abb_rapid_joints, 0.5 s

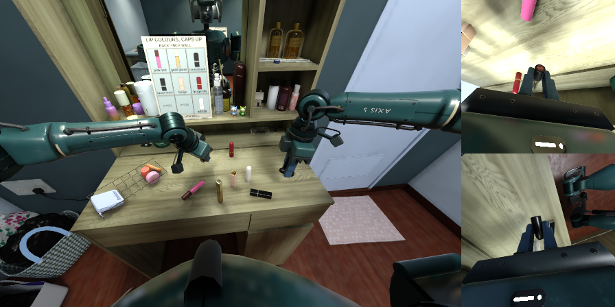R joints 109 54 -112 110 -75 79 154, 417 -224 853, -7 9 -99, -98 20 9, 18. L joints 91 29 -100 99 69 -58 39, 540 37 826, 42 -26 -87, 60 80 5, 18. Torso joints 274. Base. Head -7 41. Camera 113 -10 1210, 75 -9 -66, -12 -99 0
T_ROB_R: MoveAbsJ [109.0,53.9,-112.0,110.0,-75.0,78.8,153.6], vmax, fine, tool0;
T_ROB_R: g_MoveTo 18.4;
T_ROB_L: MoveAbsJ [91.5,29.0,-99.5,98.6,69.5,-58.4,38.8], vmax, fine, tool0;
T_ROB_L: g_MoveTo 18.2;
Set_torso [274.5];
Set_base [0.0,0.0,0.0];
Set_head [-6.8,41.3];

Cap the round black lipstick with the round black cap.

T_ROB_R: MoveAbsJ [101.3,62.7,-97.8,104.4,-45.2,66.8,138.7], vmax, fine, tool0;
T_ROB_R: g_MoveTo 0.2;
T_ROB_L: MoveAbsJ [85.6,32.1,-95.3,124.1,29.3,-61.7,73.1], vmax, fine, tool0;
T_ROB_L: g_MoveTo 0.3;
Set_base [-0.1,-0.1,0.0];
